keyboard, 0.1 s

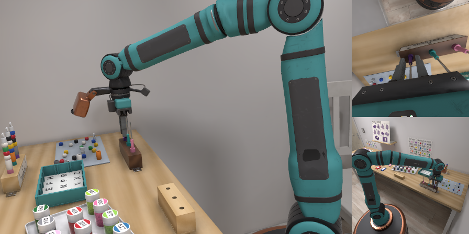R -193 301 994, 0 100 0, 33 0 -95, 26. Base. Camera 379, -1 25 97, 100 6 0

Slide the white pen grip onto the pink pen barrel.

> r9 q1
